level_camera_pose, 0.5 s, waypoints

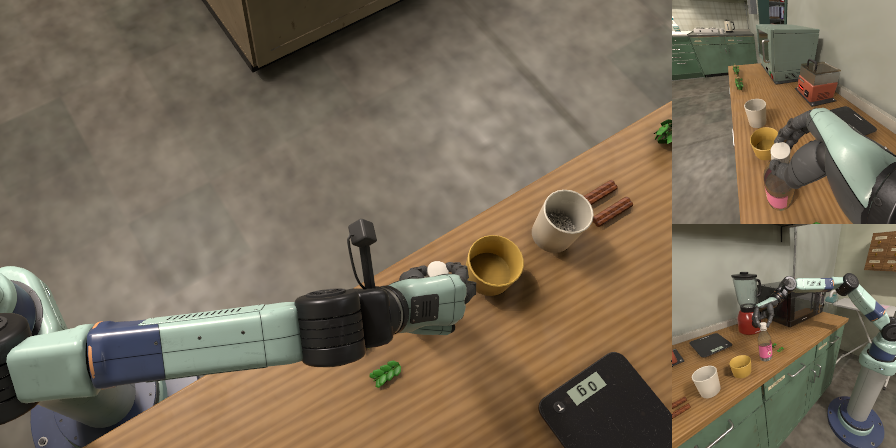R 136 832 320, 16 80 57, 99 -12 -12, 21, tips 18 28 124, 25 64 125, 6 64 124, -10 43 56, -22 41 51. Camera 1019, 0 90 43, 100 0 0
R534708330516580557599488488021t500500500i500500500m500500500r500500500l500500500

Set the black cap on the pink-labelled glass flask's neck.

R533710330543581540578489438006t501537484i496480492m499483493r499500500
